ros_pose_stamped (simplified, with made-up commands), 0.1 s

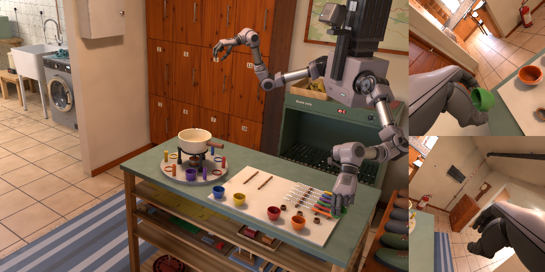R 644 -406 500, 46 -2 -89, 89 9 45, 30, tips 15 25 125, 22 69 125, 5 70 125, -11 40 66, -27 38 59. L 476 686 149, -9 11 -99, -75 -66 0, 50, tips 14 -14 124, 23 -79 125, 5 -79 125, -12 -43 55, -28 -40 50. Base. Camera 1269 1631 931, -24 -88 -41, -97 25 3
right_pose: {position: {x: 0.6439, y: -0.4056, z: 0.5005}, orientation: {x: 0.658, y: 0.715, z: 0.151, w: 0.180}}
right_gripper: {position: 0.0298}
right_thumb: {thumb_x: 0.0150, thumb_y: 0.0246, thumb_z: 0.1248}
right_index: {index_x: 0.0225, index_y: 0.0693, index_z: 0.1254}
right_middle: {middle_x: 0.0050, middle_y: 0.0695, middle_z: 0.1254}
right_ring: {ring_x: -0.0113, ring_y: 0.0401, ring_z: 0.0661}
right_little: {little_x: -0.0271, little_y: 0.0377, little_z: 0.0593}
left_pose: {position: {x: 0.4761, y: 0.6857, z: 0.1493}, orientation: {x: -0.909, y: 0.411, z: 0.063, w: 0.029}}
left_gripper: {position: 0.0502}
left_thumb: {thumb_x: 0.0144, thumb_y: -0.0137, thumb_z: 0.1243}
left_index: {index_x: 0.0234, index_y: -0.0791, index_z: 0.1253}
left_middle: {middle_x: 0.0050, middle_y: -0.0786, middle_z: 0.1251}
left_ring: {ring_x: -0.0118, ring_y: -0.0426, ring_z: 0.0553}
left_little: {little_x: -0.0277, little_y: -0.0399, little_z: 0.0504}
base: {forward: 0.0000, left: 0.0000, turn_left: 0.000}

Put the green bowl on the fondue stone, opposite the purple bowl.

right_pose: {position: {x: 0.6439, y: -0.4055, z: 0.5005}, orientation: {x: 0.658, y: 0.715, z: 0.151, w: 0.180}}
right_gripper: {position: 0.0299}
right_thumb: {thumb_x: 0.0151, thumb_y: 0.0245, thumb_z: 0.1247}
right_index: {index_x: 0.0221, index_y: 0.0694, index_z: 0.1253}
right_middle: {middle_x: 0.0050, middle_y: 0.0696, middle_z: 0.1254}
right_ring: {ring_x: -0.0116, ring_y: 0.0406, ring_z: 0.0656}
right_little: {little_x: -0.0271, little_y: 0.0376, little_z: 0.0590}
left_pose: {position: {x: 0.4762, y: 0.6858, z: 0.1493}, orientation: {x: -0.909, y: 0.411, z: 0.063, w: 0.029}}
left_gripper: {position: 0.0357}
left_thumb: {thumb_x: 0.0158, thumb_y: -0.0311, thumb_z: 0.1220}
left_index: {index_x: 0.0225, index_y: -0.0698, index_z: 0.1243}
left_middle: {middle_x: 0.0050, middle_y: -0.0692, middle_z: 0.1231}
left_ring: {ring_x: -0.0116, ring_y: -0.0422, ring_z: 0.0557}
left_little: {little_x: -0.0274, little_y: -0.0396, little_z: 0.0506}
base: {forward: 0.0023, left: -0.0017, turn_left: 0.000}
